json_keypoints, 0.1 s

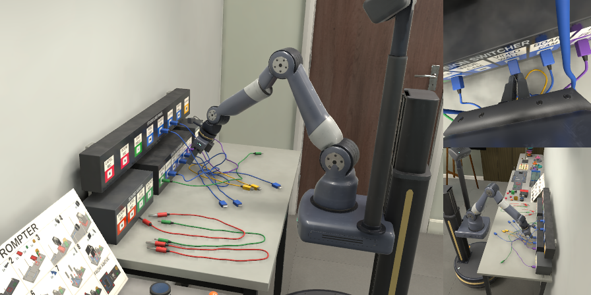R 621 -116 50, 48 0 -87, 1 -100 0, 6. Base. Camera 92 1609 758, 21 -92 -34, -97 -24 3
{"arm": {"points": [562.4, -116.3, 155.0, 620.4, -102.6, 50.0, 620.7, -129.1, 50.1]}, "base": [0.0, 0.0, 0.000]}

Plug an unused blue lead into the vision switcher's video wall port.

{"arm": {"points": [569.0, -116.2, 155.2, 628.7, -102.5, 51.1, 629.1, -129.8, 51.4]}, "base": [0.3, 0.0, 0.000]}
